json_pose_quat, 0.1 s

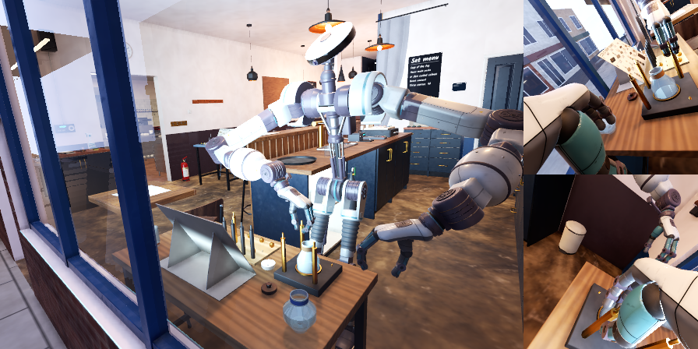R 436 82 879, 2 4 -100, 5 100 4, 21, tips 21 37 154, 34 79 155, 9 78 155. L 569 432 892, 13 -23 -96, -47 84 -26, 68, tips 21 -14 153, 34 -102 155, 9 -102 154. Base. Camera 1310 658 1338, -73 -65 -22, -65 76 -6
{"right": {"position": [0.436, 0.082, 0.879], "rotation": [0.010, 0.027, 0.999, 0.019], "gripper": 0.021, "thumb": [0.021, 0.037, 0.154], "index": [0.034, 0.079, 0.155], "middle": [0.009, 0.078, 0.155]}, "left": {"position": [0.569, 0.432, 0.892], "rotation": [0.032, -0.251, 0.959, -0.129], "gripper": 0.068, "thumb": [0.021, -0.014, 0.153], "index": [0.034, -0.102, 0.155], "middle": [0.009, -0.102, 0.154]}, "base": [0.000, 0.000, 0.000]}

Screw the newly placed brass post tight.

{"right": {"position": [0.438, 0.083, 0.880], "rotation": [0.000, -0.120, 0.992, 0.022], "thumb": [0.021, 0.036, 0.154]}}
